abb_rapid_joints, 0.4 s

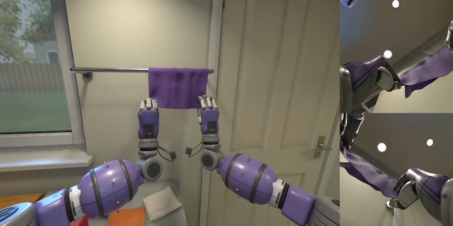R joints 92 35 -69 74 -95 -68 142, 683 -189 1323, 87 1 50, -50 -1 87, 25, tips 15 27 124, 21 68 125, 4 66 125, -13 65 122. L joints 97 16 -79 76 -86 -76 118, 646 4 1332, 87 1 50, 50 1 -87, 0, tips 13 -37 125, 18 -51 126, 4 -47 126, -13 -47 121. Torso joints 452. Base. Head -6 12. Camera 170 -10 1392, 97 -10 -21, -11 -99 0
T_ROB_R: MoveAbsJ [92.4,34.9,-68.9,73.8,-95.1,-68.1,142.3], vmax, fine, tool0;
T_ROB_R: g_MoveTo 24.7;
T_ROB_R: Set_thumb [15.2,27.1,124.2];
T_ROB_R: Set_index [20.7,67.7,125.1];
T_ROB_R: Set_middle [4.0,65.8,125.5];
T_ROB_R: Set_ring [-12.8,65.2,121.8];
T_ROB_L: MoveAbsJ [97.5,15.6,-78.5,76.3,-86.5,-75.6,117.6], vmax, fine, tool0;
T_ROB_L: g_MoveTo 0.0;
T_ROB_L: Set_thumb [12.7,-36.9,125.3];
T_ROB_L: Set_index [18.4,-50.5,125.5];
T_ROB_L: Set_middle [3.9,-46.7,125.6];
T_ROB_L: Set_ring [-12.8,-47.3,121.2];
Set_torso [452.0];
Set_base [0.0,0.0,0.0];
Set_head [-6.1,11.9];

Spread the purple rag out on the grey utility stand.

T_ROB_R: MoveAbsJ [92.1,34.6,-69.0,73.3,-95.4,-68.6,142.6], vmax, fine, tool0;
T_ROB_R: g_MoveTo 12.6;
T_ROB_R: Set_thumb [15.3,31.9,124.2];
T_ROB_R: Set_index [20.7,61.1,125.1];
T_ROB_R: Set_middle [4.0,57.7,125.5];
T_ROB_R: Set_ring [-12.8,56.4,121.8];
T_ROB_L: Set_thumb [17.2,-60.1,116.5];
T_ROB_L: Set_index [19.3,-36.9,120.5];
T_ROB_L: Set_middle [4.6,-40.8,122.5];
T_ROB_L: Set_ring [-12.8,-47.2,121.2];
Set_base [0.1,0.0,0.0];
